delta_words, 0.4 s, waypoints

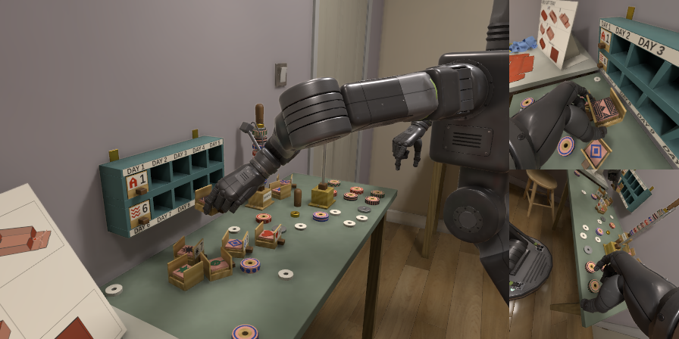R 529 366 1250, 1 100 0, -91 1 -42, 45, tips 15 6 124, 15 88 125, 6 44 74, -10 40 66, -21 39 59. L -96 352 854, -47 81 36, 61 0 80, 35, tips 16 -12 125, 15 -79 125, 7 -45 63, -10 -43 56, -22 -41 51. Base. Camera 499, 0 29 96, 100 1 0

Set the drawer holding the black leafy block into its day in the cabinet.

R right 0 open 1t500500500i500500500m500500500r500500500l500500500 L left 39 up 4 away 6 ccw 6 close 15t502475496i502524495m500500500r500501501l500500500 B500500500
